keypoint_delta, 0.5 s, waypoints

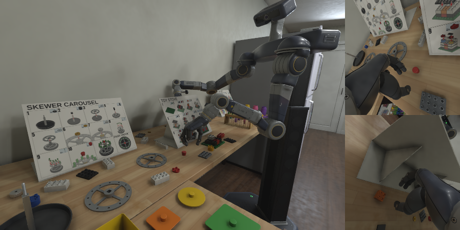R 60 245 1237, -19 97 -11, 51 0 -86, 42, tips 15 19 124, 23 75 125, 6 76 125, -10 40 66, -21 39 60. L 101 296 741, 1 100 -1, 100 -1 4, 38, tips 15 -20 124, 24 -73 126, 6 -73 125, -10 -40 66, -21 -40 59. Base. Camera 373, 1 21 98, 100 -2 0

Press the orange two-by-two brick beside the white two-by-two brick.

R501580502502500495498500503t500500500i500500500m500500500r500500500l501500500 L500500500505500500496500500t500500500m500499500r500500500l500500500 B500500500
